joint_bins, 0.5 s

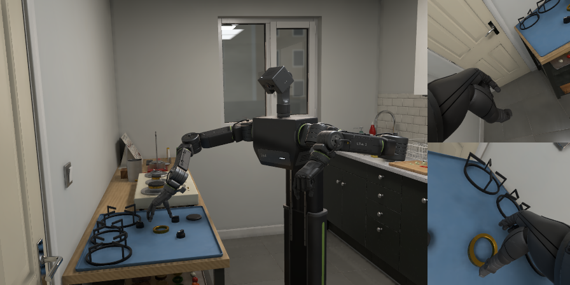R joints 78 43 -103 87 42 -57 81, 613 -231 66, 0 0 -100, 97 -26 0, 81, tips 13 -9 104, 17 88 105, 4 88 106, -11 89 102, -23 87 86. L joints 117 100 -108 121 85 -63 9, 421 400 260, -1 0 -100, -97 25 1, 26, tips 13 -13 104, 12 -66 105, 5 -37 63, -8 -34 56, -18 -33 50. Torso joints 827. Base. Camera 1393 1135 609, -62 -77 -14, -78 63 -3

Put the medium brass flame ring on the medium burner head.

114 121 127 116 112 137 138 255 128 128 128 128 128 128 128 128 128 128 128 128 128 128 128 128 128 128 128 128 128 128 82 128 128 128 128 128 128 128 128 128 128 128 128 128 128 128 128 128 128 128
